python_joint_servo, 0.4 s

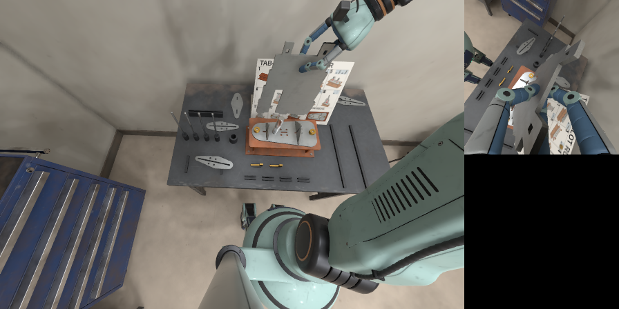R joints 14 10 91 35 87 -23, 432 35 1191, -8 58 -81, 100 5 -5, 1, tips 0 -11 146, 3 5 145, -7 5 144. Torso joints 276. Base. Camera 30 213 1500, 37 2 -93, 5 -100 0
arm.servo_j([0.250, 0.170, 1.589, 0.610, 1.526, -0.405])
arm.gripper.move(0.001)
arm.move_thumb(0.000, -0.011, 0.146)
arm.move_index(0.003, 0.005, 0.145)
arm.move_middle(-0.007, 0.005, 0.144)
torso.move(0.276)
base.move(0.000, 0.000, 0.000)

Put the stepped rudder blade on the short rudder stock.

arm.servo_j([0.350, 0.169, 1.597, 0.587, 1.580, -0.487])
arm.gripper.move(0.042)
arm.move_thumb(0.000, 0.021, 0.121)
arm.move_index(-0.031, -0.017, 0.105)
arm.move_middle(0.027, -0.015, 0.109)
